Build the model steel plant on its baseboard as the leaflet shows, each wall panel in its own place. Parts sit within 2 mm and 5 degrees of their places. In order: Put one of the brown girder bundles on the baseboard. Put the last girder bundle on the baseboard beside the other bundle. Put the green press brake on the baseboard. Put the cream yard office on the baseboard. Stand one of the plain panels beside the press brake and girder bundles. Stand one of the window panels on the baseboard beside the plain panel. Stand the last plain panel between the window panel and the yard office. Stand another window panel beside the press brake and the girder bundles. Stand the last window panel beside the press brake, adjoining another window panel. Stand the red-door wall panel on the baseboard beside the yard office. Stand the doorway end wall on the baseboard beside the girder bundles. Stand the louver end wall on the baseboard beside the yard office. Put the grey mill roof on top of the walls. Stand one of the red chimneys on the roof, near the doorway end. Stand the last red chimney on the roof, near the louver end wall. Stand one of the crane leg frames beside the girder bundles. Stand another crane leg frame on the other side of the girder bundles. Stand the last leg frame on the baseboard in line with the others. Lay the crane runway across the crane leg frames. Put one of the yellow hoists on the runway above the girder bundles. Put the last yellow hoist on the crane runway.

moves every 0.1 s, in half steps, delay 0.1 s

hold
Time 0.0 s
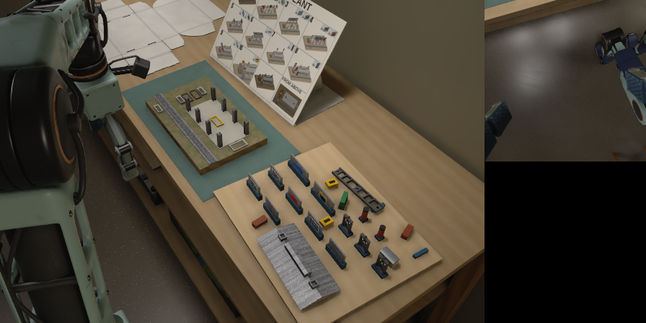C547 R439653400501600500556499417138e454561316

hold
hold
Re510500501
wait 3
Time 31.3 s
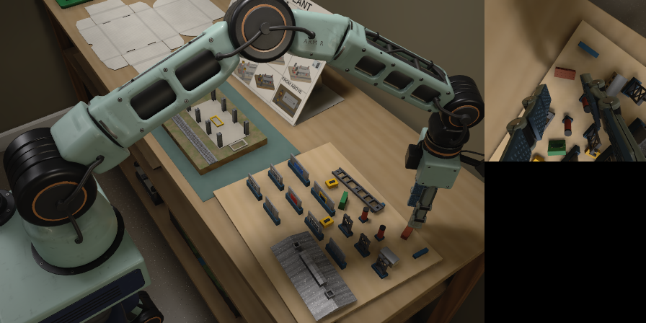C547 R585694396500600500475499403043e504589398

R501498498500534500500
R500500500500532500500
R500500500500528500500
R500500500500524500500
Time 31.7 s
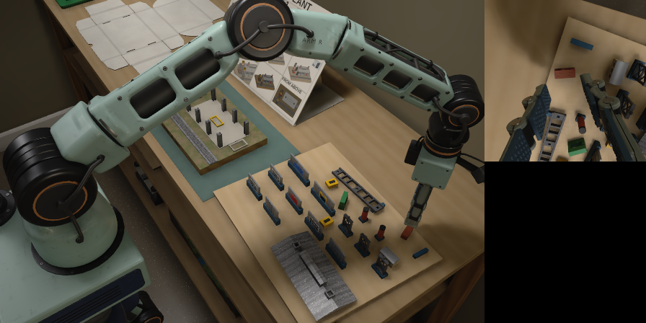C547 R585693396500600500452499412043e504590399

R500500500500520500500
R502500501500516500500
R502500501500510500500
R500502500500506500500
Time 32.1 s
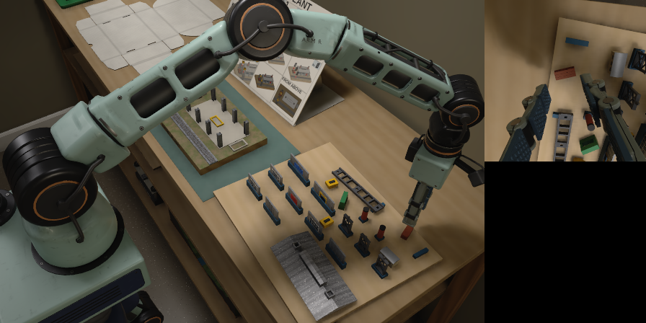C547 R585693396500600500440499420043e504591400

R500512500
R500522500
R501520498
R501510498
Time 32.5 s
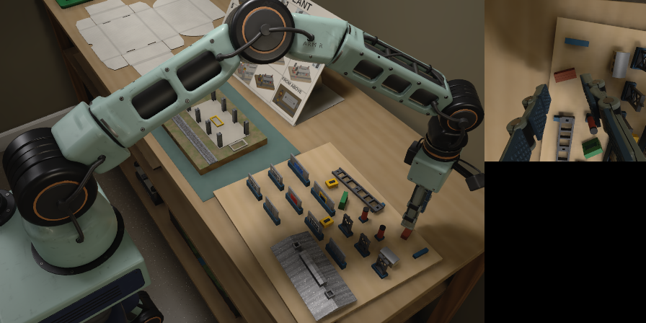C547 R585696396499600499438499421043e504592400

R500504500
hold
hold
hold
R498512499
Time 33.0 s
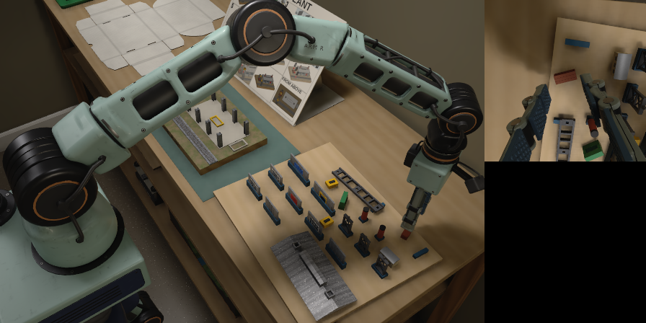C547 R585697396500600500439499421043e505593400

R498528499
R500540500
R500542500
R500538500
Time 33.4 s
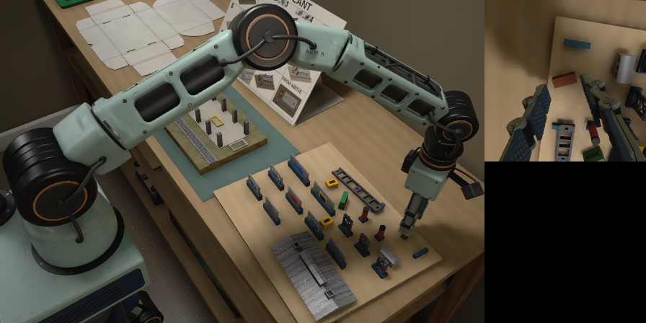C547 R585703396499600499439499421043e506596400

R501530498
R500516500
hold
hold
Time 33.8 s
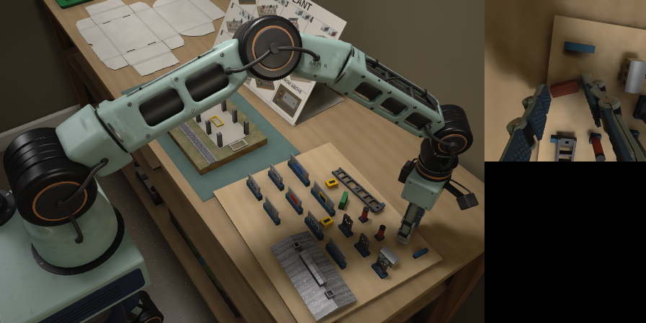C547 R585709396499600499439499421043e507599400

R500500500
R500502500500500500460
R500500500500500500460
R500500500500500500460
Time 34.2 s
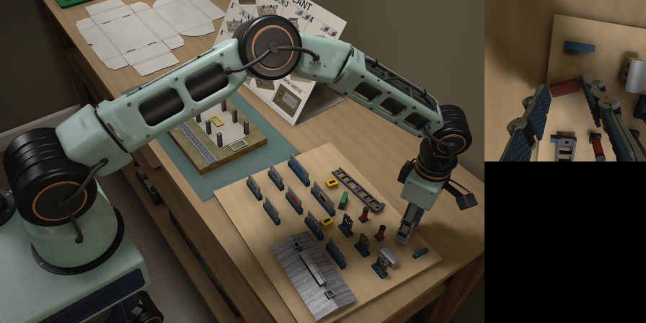C547 R585709396500600499439499421040e507599400

hold
R500498500
R500488500
R500474500e495488504
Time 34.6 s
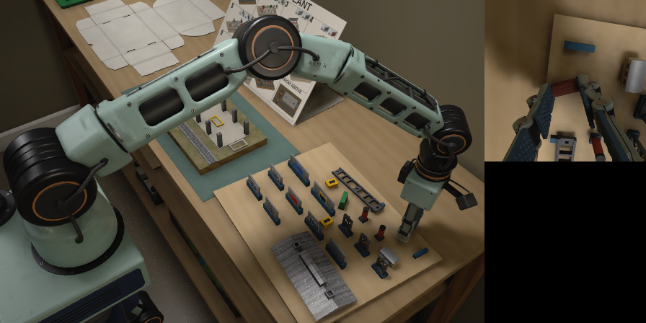C547 R585709396500600499439499421032e507599400

R500458500e494480503
R500448500e491472500
R500454500e494478499
R500466500e493484500
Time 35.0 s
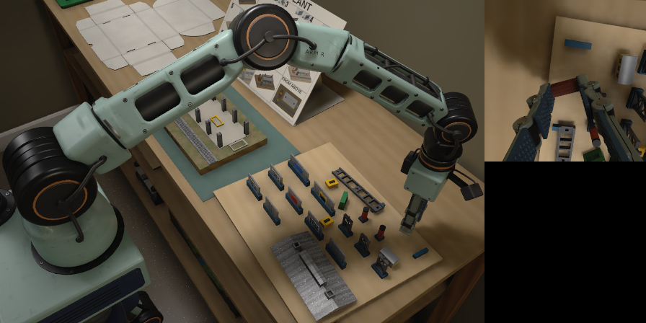C547 R585701396500600500439500421032e505594401

R502480501e497492501
R500494500e500498500
Re500502500
hold
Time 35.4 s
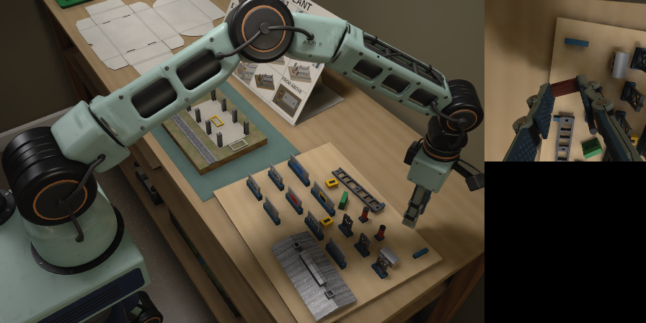C547 R585696396500600499439499421032e504592401

R500496500
R495486504
R487480511
R471482527500496500500
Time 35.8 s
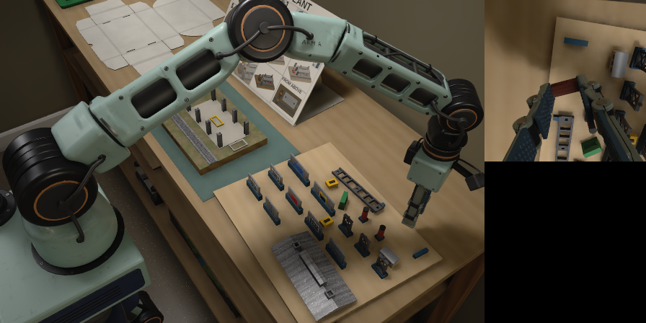C547 R584695396500600500439499421032e504591401

R450492543500492500500
R434496559499488502500
R425494568499484502500
R423494571499478502500
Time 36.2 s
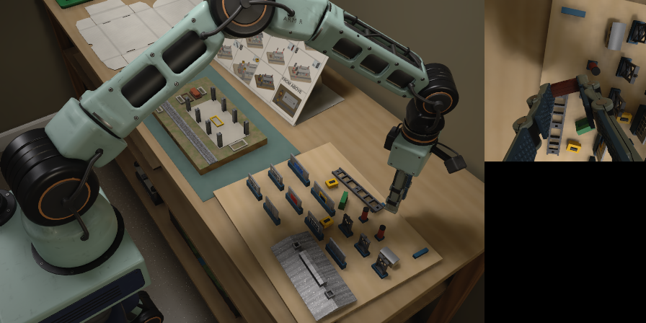C547 R574692405500600500443500418032e496584407

R420494572500476500500
R421496570500476500500e442466534
R423494571499476502500e443472532
R423494571499476502500e447474525
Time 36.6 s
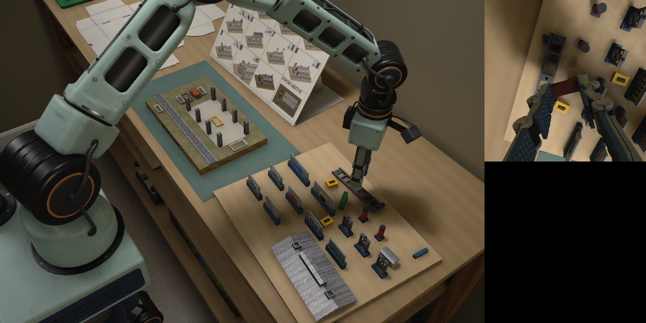C547 R557691420500600500458500409032e483575414

R423496571501474503500e447476520
R421494570502474501500
R421494570499476502500
R423494571499476502500
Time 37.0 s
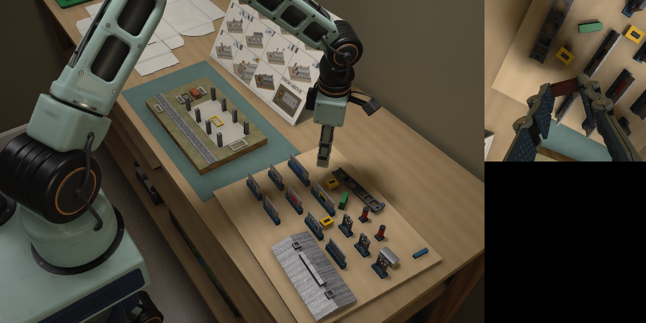C547 R540690436500600500476500403032e471569419

R423496571500476500500
R421496570502476501500
R418496571501474503500
R423494571500476500500
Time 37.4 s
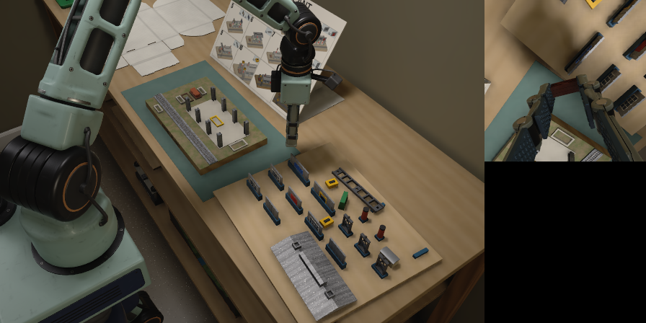C547 R523689451500600500495500400032e460565422

R422496573500476500500e450498520
R424498569500476500500
R424500569502474501500
R421500570502474501500
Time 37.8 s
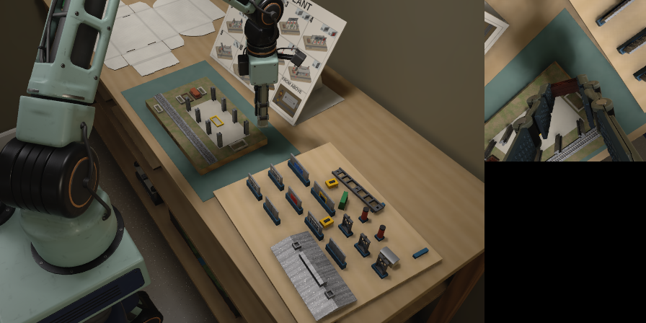C547 R506688467500600499513499401032e450565426

R420500572500476500500
R421500570500476500500
R420500572502476501500
R420500572502476501500
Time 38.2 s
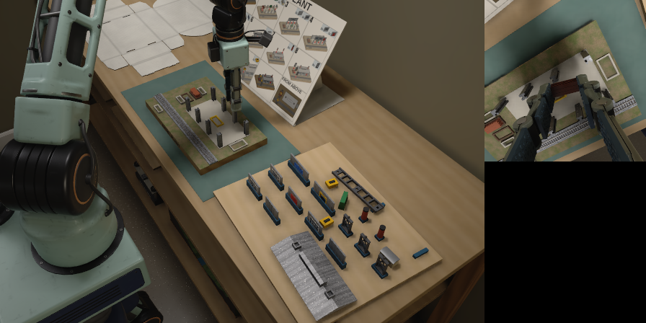C547 R489688482500600499532499405032e442566429

R421500570500476500500
R420500572500478500500e461528524
R424502569502482501500
R427506564502486501500
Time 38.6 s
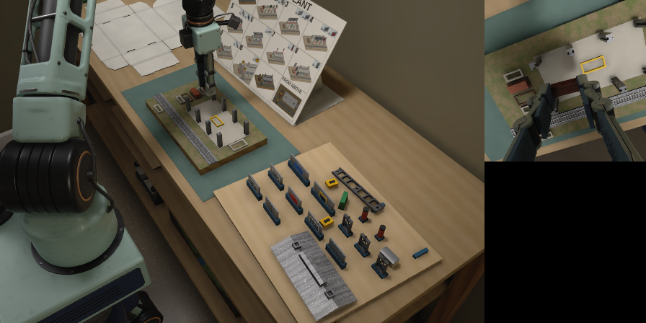C547 R471688497500600499548499412032e434571434

R436514556502492501500
R458534538
R475550523
R492550509
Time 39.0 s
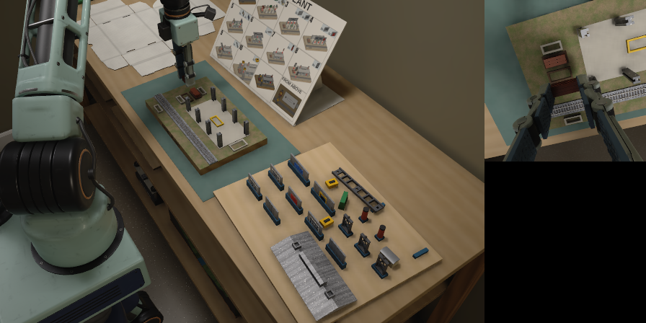C547 R458692509500600499554499416032e429579439

R499542502
R501526498
R500512500
hold
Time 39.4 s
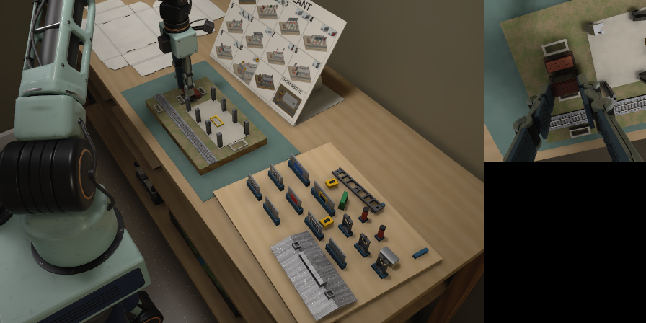C547 R457701510500600500554500416032e429584442

hold
hold
R501502498498500499500
R501508498
R500512500
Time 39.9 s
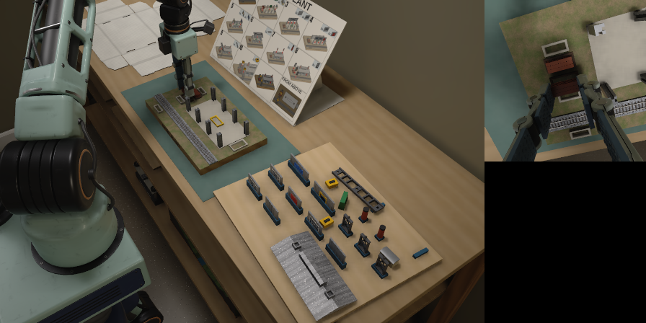C547 R457701510500600500554500416032e429584442

R500510500
R500508500
R500508500
R500506500
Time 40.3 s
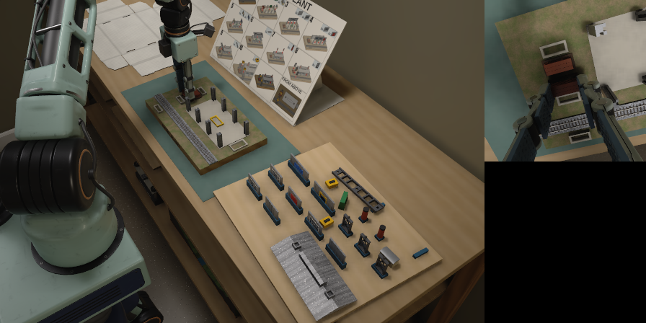C547 R457704510500600499554499416032e429586443

R500506500
R500506500
R500506500
R500506500
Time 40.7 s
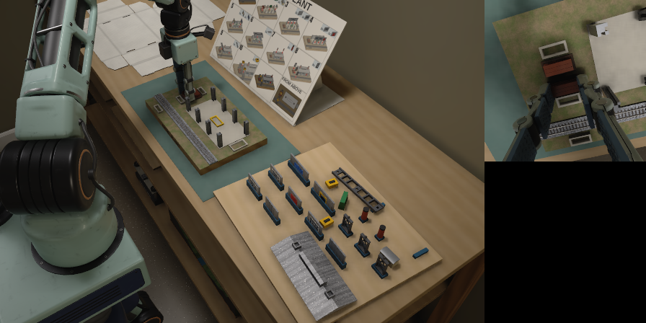C547 R457705510500600499554499416032e429586443

hold
hold
R500502500500500500510
R500502500500500500507
